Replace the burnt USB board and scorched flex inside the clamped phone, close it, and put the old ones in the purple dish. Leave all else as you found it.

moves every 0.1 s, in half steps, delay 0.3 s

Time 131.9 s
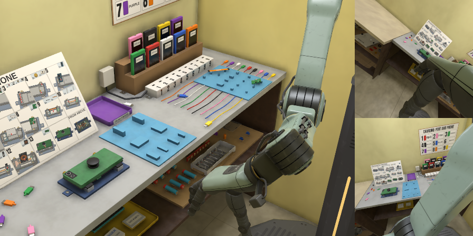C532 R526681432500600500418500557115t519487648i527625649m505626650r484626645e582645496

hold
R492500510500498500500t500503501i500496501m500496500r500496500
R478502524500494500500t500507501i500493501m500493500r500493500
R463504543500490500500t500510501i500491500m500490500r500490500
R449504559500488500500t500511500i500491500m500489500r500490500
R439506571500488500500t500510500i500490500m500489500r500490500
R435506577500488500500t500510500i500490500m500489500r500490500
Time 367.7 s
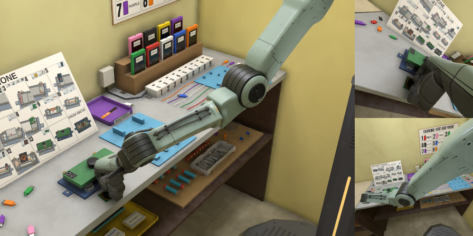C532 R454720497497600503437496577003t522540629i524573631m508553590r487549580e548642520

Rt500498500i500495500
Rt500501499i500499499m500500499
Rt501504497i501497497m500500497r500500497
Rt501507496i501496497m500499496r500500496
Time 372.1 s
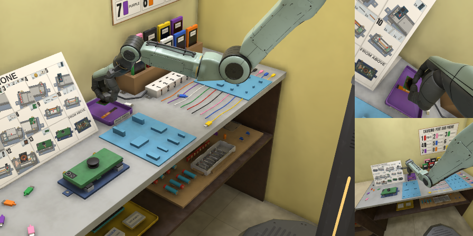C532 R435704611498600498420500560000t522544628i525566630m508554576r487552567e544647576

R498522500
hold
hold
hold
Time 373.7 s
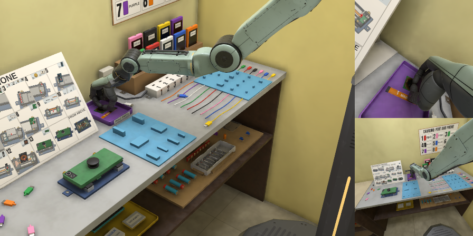C532 R431719619493600497419496558000t522542628i525567630m508554576r487552567e542644579

R500496500r500500501
R500490500
R500480500t500501500m500500503r500499503
R500472500m500500505r500499505
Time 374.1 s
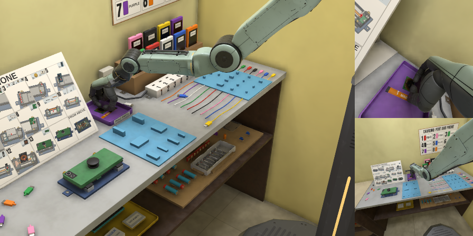C532 R431719619493600497419496558004t522539628i524572630m508553582r487550572e542644579

R500462500m500500506r500499505
R502458500m500500503r500500504
R500472500m499500503
R500492500r500500502
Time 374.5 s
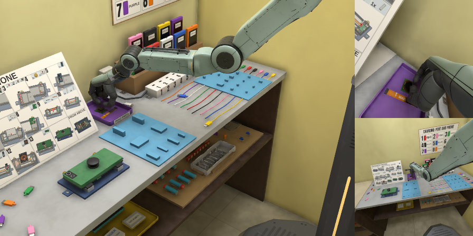C532 R431714619493600497419496558003t522540628i524572630m508552586r487549576e543646579

hold
Rm500500501
R500498500t500498500i500502500
R504488498t500495500i499506500
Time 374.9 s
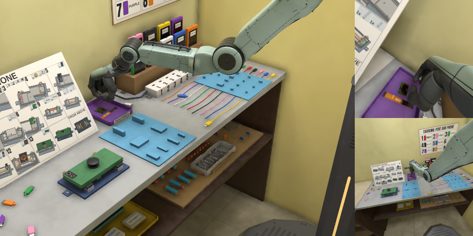C532 R431709618493600497419496558003t522540628i524572631m508552589r487549579e544646579

R508478498t500492500i499509500
R510466496t500490501i498510500
R512456494t500489501i499510500
R516448494t500490502i499509500
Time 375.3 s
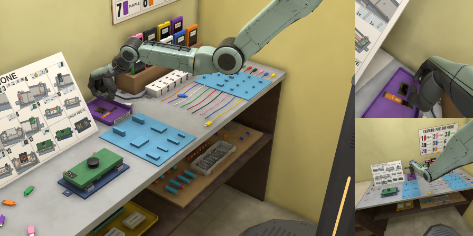C532 R432708618493600497419496558008t522537628i524576631m508552590r487549580e545647578

R518444494t500494500
R518448494t500497499
R514454494
R510464496
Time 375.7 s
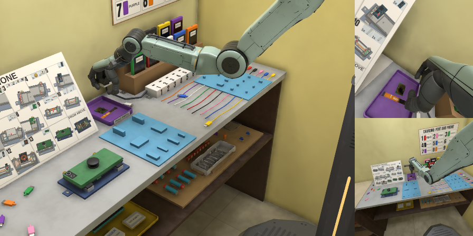C532 R435697617492600497419495558027t522524630i522588631m508552590r487549580e548649577

R508474498
R504486500
hold
R500500500
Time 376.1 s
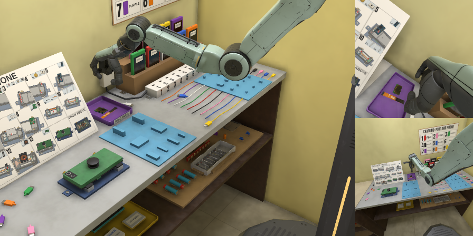C532 R438688616492600497419495558029t522523629i522590631m508552590r487549580e549650577

hold
hold
hold
hold
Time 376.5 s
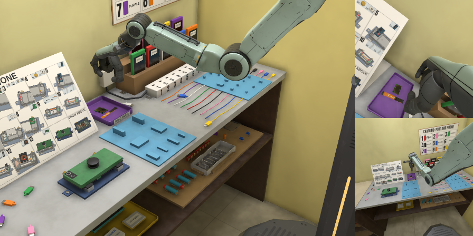C532 R438687616493600497419496558029t522523629i522590631m508552590r487549580e549650577

hold
hold
hold
hold
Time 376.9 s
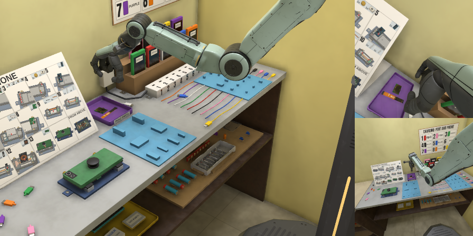C532 R438687616493600497419496558029t522523629i522590631m508552590r487549580e549650577

hold
hold
hold
hold
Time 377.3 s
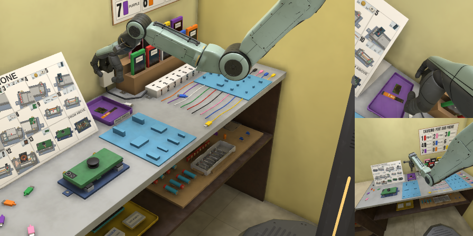C532 R438687616493600497419496558029t522523629i522590631m508552590r487549580e549650577

done
